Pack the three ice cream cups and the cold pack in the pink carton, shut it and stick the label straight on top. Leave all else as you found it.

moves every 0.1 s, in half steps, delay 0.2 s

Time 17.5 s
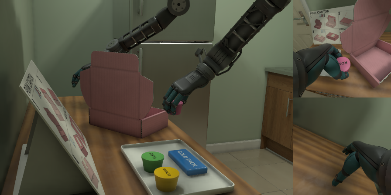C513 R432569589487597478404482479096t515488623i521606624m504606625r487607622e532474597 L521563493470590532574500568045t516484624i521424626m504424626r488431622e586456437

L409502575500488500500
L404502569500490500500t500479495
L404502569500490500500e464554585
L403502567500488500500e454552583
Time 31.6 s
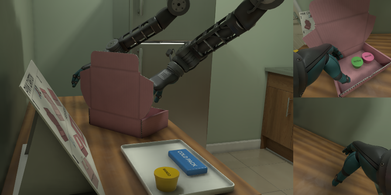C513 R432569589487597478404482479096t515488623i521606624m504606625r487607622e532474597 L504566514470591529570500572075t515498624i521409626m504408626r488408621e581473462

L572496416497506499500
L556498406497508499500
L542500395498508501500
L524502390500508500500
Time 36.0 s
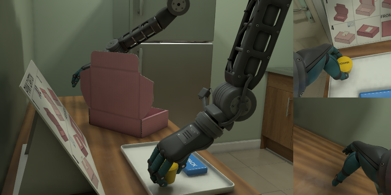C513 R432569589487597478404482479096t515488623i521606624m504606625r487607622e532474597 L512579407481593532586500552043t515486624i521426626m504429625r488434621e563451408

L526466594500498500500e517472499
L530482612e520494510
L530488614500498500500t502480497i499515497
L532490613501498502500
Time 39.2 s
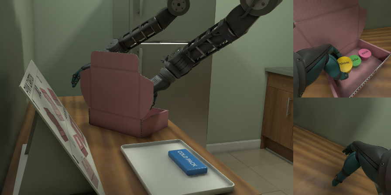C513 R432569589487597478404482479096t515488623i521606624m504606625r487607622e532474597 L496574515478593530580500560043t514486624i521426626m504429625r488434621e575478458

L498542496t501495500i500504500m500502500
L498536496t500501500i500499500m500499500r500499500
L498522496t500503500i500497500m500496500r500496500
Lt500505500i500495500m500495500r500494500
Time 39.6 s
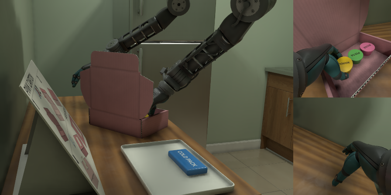C513 R432569589487597479404482479096t515488623i521606624m504606625r487607622e532474597 L495584514478593530580500560045t515487625i521425626m504429625r488434621e570482461

L500500500t500515499i500483499m500481500r500479501
Lt500511500i500485500m500482500r500477501
Lt501506500r500478500
Lt501499500i500497500r499480498
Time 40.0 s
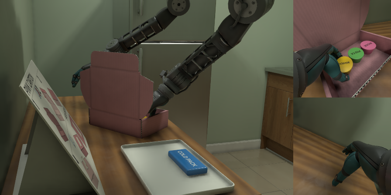C513 R432569589487597478404482479096t515488623i521606624m504606625r487607622e532474597 L495586514478593530580500560065t514496624i521415626m504417626r488423622e569483461

Lm500499500r499484497
Li500501500r499491498
L500496500r500505501
L502476504r500510502
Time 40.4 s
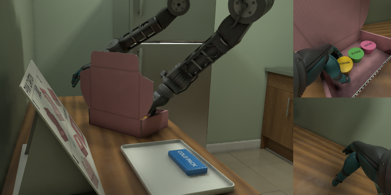C513 R432569589487597478404482479096t515488623i521606624m504606625r487607622e532474597 L495586514478593530580500560075t515498624i521408626m504408625r488399620e569483462

L504450505e521482484
L511426504e533472476
L522416499e541462470
L547422487500504500500r500501500e546452457
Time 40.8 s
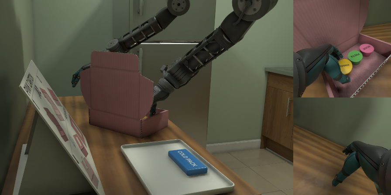C513 R432569589487597478404482479096t515488623i521606624m504606625r487607622e532474597 L495580515478593530580500560074t515498624i521409626m504408625r488407621e571481460

L573434471498506501500e544442438
L589448455497510499500
L593456448497510499500
L589468435497510499500
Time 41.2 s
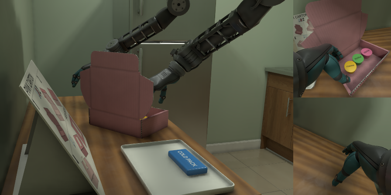C513 R432569589487597478404482479096t515488623i521606624m504606625r487607622e532474597 L506564511479593530582500557074t515498624i521409626m504408625r488408621e580472451

L580478421497510499500
L562490405497510499500
L547502397497510499500
L530514389497512499500
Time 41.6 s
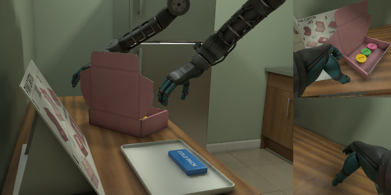C513 R432569589487597478404482479096t515488623i521606624m504606625r487607622e532474597 L523558497482594530586500551074t515498624i521409626m504408625r488408621e584458435

L521520387497512499500
L511524385497510497500
L505528387497510497500
L503530386497510499500
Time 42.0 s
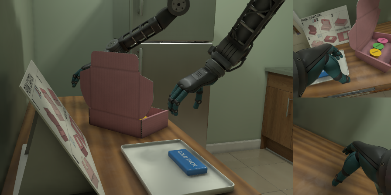C513 R432569589487597478404482479096t515488623i521606624m504606625r487607622e532474597 L529561474485594530590500544074t515498624i521409626m504408625r488408621e578448418

L501530387497510499500
L501530387497508499500
L503528391497508499500
L503524411497508499500
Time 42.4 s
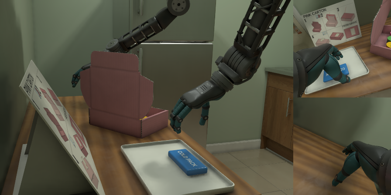C513 R432569589487597478404482479096t515488623i521606624m504606625r487607622e532474597 L530567451488595529593500538074t515498624i521409626m504408625r488408621e571442409

L502518433
L500510467
L501504488
hold
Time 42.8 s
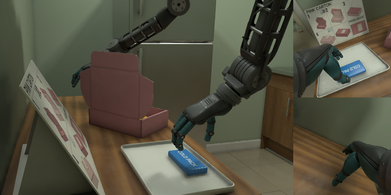C513 R432569589487597478404482479096t515488623i521606624m504606625r487607622e532474597 L530571434490595528594500534074t515498624i521409626m504408625r488408621e567441406

hold
L495514504
L493530508500502500500
L491544513
L491548515
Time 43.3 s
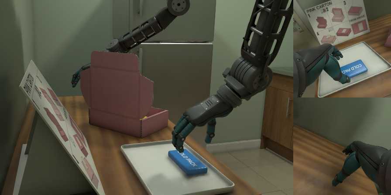C513 R432569589487597478404482479096t515488623i521606624m504606625r487607622e532474597 L530572434490596528594500534074t515498624i521409626m504408625r488408621e567441406

L493548514
L494542511t500493500i500504500m500506500r500507500
L495536509t500487500i500510500m500512500r500513500
L497530508i500510500m500512500r500512500
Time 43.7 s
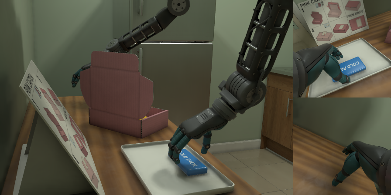C513 R432569589487597479404482479096t515488623i521606624m504606625r487607622e532474597 L528582437490595528594500533074t515498624i521409626m504408625r488408621e569450412

L498520505t500490500i500510500m500506500r500505500
L503512505t500503500i500504500m501500500r500500501
Lt499500500i500500499m500501500r499500501
Lt500491499i500504499m500502500r499501501
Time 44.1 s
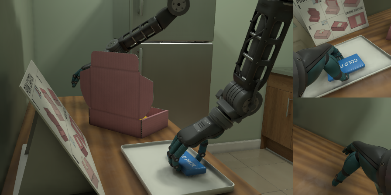C513 R432569589487597478404482479096t515488623i521606624m504606625r487607622e532474597 L527587438489596527594501533055t516489624i521419626m504419625r488419621e569455415

Lt501481498i499508499m499504500
Lt501476497i499511499m500506499r499502501
L505506506t501478497i499512499r499503501
L504488505t501478496i500514498m500509499
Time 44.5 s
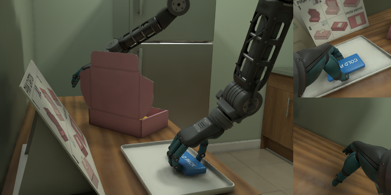C513 R432569589487597478404482479096t515488623i521606624m504606625r487607622e532474597 L527587438489596526594502533054t515489624i521420625m504419625r488419620e569456415

L503464507
L501440513t501478497
L502428523502498499500m500508499r500503500e500442467
L505436555500492500500e508460483
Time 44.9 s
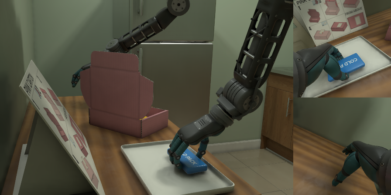C513 R432569590487597479404482479096t515488623i521606624m504606625r487607622e532474597 L528584439490596527594500533053t516488624i521420625m504420625r487420621e569453414

L508452584500484500500
L508470604500482500500
L508478609500482500500
L506482608500482500500
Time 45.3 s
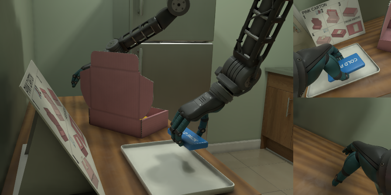C513 R432569589487597478404482479096t515488623i521606624m504606625r487607622e532474597 L529572449489596527592500538053t516488624i521420625m504420625r487420622e572445411

L502482609500482500500
L490484608500482500500
L477486608503482501500
L464488603503482501500t500477496r501503499
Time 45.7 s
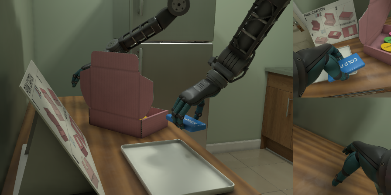C513 R432568589487597478404482479096t515488623i521606624m504606625r487607622e532474597 L530568471486596525587500550053t516488624i521420625m504420625r487420622e580450421

L450490598500480500500
L438492590500480500500e506552590
L428496584500480500500
L420498574500482500500
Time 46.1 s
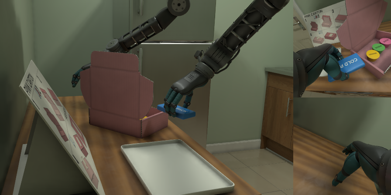C513 R432569589487597478404482479096t515488623i521606624m504606625r487607622e532474597 L523565491482596523579500561053t516488624i521420625m504421625r488421621e585458438

L416500572500482500500
L413500569500484500500
L411502565500484500500
L410502563500484500500
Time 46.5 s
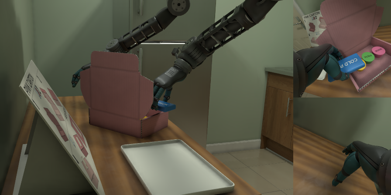C513 R432569589487597479404482479096t515488623i521606624m504606625r487607622e532474597 L507565507479596520570500571053t516488624i521420625m504421625r488421621e584469457

L416502561500484500500
L430500550500486500500
L451500536502490499500t499477496i500512499
L475500518
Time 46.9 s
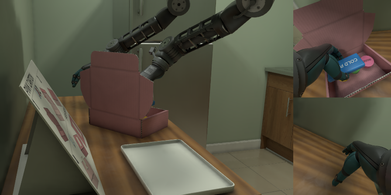C513 R432569589487597479404482479096t515488623i521606624m504606625r487607622e532474597 L489565521477596518562500579053t516488624i521420625m504421625r488421621e575478476

L490498507500498500500
L500498500
hold
hold
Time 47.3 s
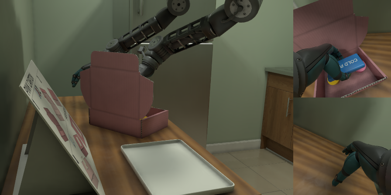C513 R432569589487597478404482479096t515488623i521606624m504606625r487607622e532474597 L482565525477596517558500582053t515488624i521420625m504420625r488420621e570481483

hold
L500520496e488508492
L499540494e480514494
L498548492e479516497
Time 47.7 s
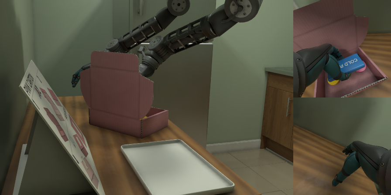C513 R432569589487597478404482479096t515488623i521606624m504606625r487607622e532474597 L483566525477596517558500582053t515488624i521420625m504420625r488420621e570481484

L500544496t500483498i500509499m500506499r500502500
L501540497t500494500i500503500m500502500r500501500
L498534496t500501500i500499500m500499500r500499500
L497522499t500503500i500497500m500497500r500497500
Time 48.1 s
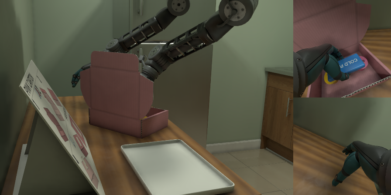C513 R432569589487597478404482479096t515488623i521606624m504606625r487607622e532474597 L483575524477596517558500582053t515488624i521420625m504420625r488420621e566483483

L499508498t500504500i500495500m500495500r500494500
Lt500510500i500488500m500488500r500489500
Lt500508500i500491500m500487500
Lt500505500m500492500
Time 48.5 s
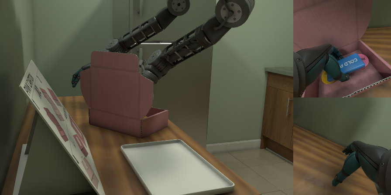C513 R432569589487597478404482479096t515488623i521606624m504606625r487607622e532474597 L482579524476596517558500582061t515492625i521416626m504417625r488416621e564485483

R499498498t500506501i500494501m500493500r500493500 L501494502t500500499m500499500
R499494487496494495500t500512501i500488501m500488500r500488500e496496524 L504474505t500499500
R496486473491488491500i500486501m500488500r500488500e492494550 L512452503501500502500t500494500i500506500m500507500r500508501
R495478460490480487500t500513500i500488500m500488500r500488500e481494573 L532434492504500505500t500487500i500511500m500512500r500513501
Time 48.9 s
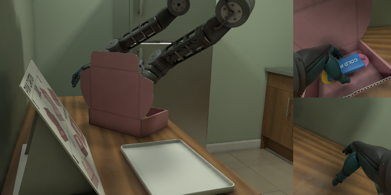C513 R432568589487597478404482479096t515491624i521602625m504603625r488603622e532474597 L482578524477596517558500582075t515498624i521409626m504407625r488408621e564485483

R495474447486474484500t500512500i500489500m500488500r500488500e470496582 L553428476507500510500i500511500m500512500r500513500
R495470441483472482500t500513500i500489500m500488500r500488500e458496590 L572432456509498516500t500489500i500511500m500512500r500512500
R492470440483472482500t500513500i500489500m500488500r500488500e447500586 L580442445511498519500t500490500i500512500m500512500r500505500
R492470440485472481500t500512500i500489500m500488500r500488500e443508564 L586448438514500520500t500501500i500501500m500501500r500504500
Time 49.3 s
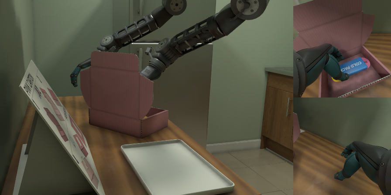C513 R431564580500595469407489466065t515507624i521586626m504587625r488587622e528473609 L490565521472594520558499582053t515487624i521419626m504419626r488421622e574479478

R492470440483472482500t500510500i500490500m500489500r500489500 L587450436514500520500t500494499i500504499m500502499r500504500
R492470440483472482500t500503500i500495500m500495500r500495500 L585450430514500520500t500497500i500503500m500503500
R491472442483472482500t500502500i500496500m500496500r500497500 L576452425515500522500t500496500i500505500e511438380
R492472440485472481500t500499500i500499500m500499500 L562458414516500526500t500497500e483448367
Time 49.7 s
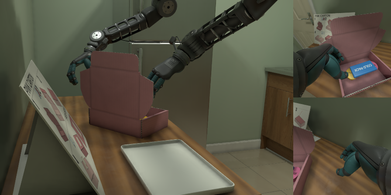C513 R431558567519590460414496449037t515520624i521573626m504573625r488573622e518474623 L506553509460587528557500582041t515481624i521426625m504425625r488427622e586467458

R491472438485474481500t500505499i500495499m500498499 L546466399516500526500t500492499i500504499m500502499e468450374
R489470439483474482500t500501500i500499500m500499500r500499500 L524478390515500524500t500501500i500501500m500501500e464452393
R490472441483472482500t500507499i500496499m500498499 L503490393514498520500t500495499i500503499m500502499e465460415
R490472441483472482500t500499500i500501500m500501500 L488500411512498516500t500502500i500498500m500499500
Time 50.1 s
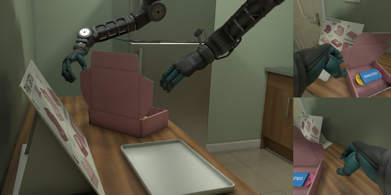C513 R430552555539581456425500434033t515522624i521569625m504571625r488571622e505479626 L518545492447576538558500582029t515475624i521431625m504430625r488429622e585455432

R492474444485474483500t500500501i500502500m500501500 L485502439508500512500m500499500
R494478454487480486500t500498501m500501501 L489502467t500502501
R497484469491486491500
R500492485495492494500 L500502500
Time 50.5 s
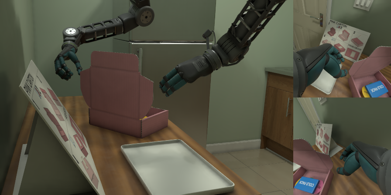C513 R429546543557570457439500421032t515523624i521570625m504571625r488571622e491485624 L515544476439567543558500582031t515476624i521430625m504430625r488429622e578448419

R500498496
hold
hold
hold
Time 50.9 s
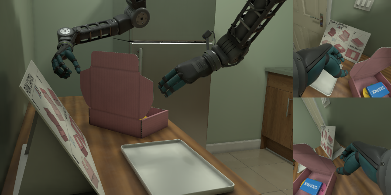C513 R429544540561567458443500418033t515523625i521571625m504571626r488571622e486487622 L515544475439567543558500582032t515476624i521430625m504429625r488429622e578448418

Re479484532
Re452468559
Re438458571
Re434456563
Re433456555
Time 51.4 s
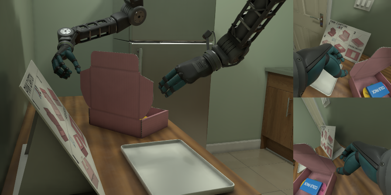C513 R429544540561567458443500418033t515523625i521571625m504571626r488571622e481484627 L515544475439567543558500582032t515476624i521430625m504429625r488429622e578448418

Re433454546
Re435454536
Re436456529
R500500500500502500500e438458522
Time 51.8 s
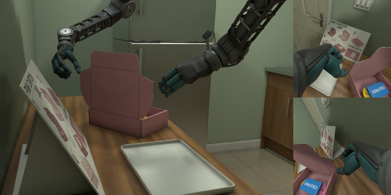C513 R429544540561567458443500418033t515523625i521571625m504571626r488571622e468475639 L515544475439567543558500582032t515476624i521430625m504429625r488429622e578448418

R500500500e441460516
Re446462512
Re448466506
R498500501e452468505
